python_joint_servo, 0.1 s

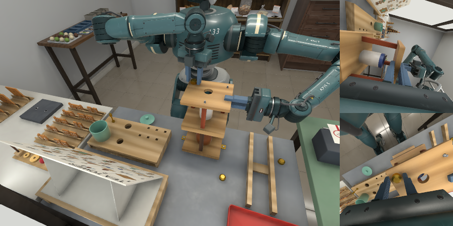R joints 111 12 -83 113 -66 92 -63, 288 21 1041, 0 0 -100, 25 97 0, 35. L joints 86 80 -104 118 3 53 -20, 357 157 1018, -1 -100 0, 0 0 100, 12. Torso joints 340. Base. Camera 851 144 1418, -66 -28 -69, -32 94 -7
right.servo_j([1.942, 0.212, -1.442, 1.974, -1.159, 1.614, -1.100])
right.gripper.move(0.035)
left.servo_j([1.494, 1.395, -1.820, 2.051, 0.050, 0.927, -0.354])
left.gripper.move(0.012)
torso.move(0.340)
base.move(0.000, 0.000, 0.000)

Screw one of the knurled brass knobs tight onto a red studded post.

right.servo_j([1.874, 0.201, -1.380, 1.971, -1.201, 1.677, -1.589])
left.servo_j([1.496, 1.396, -1.819, 2.052, 0.047, 0.926, -0.350])
left.gripper.move(0.000)
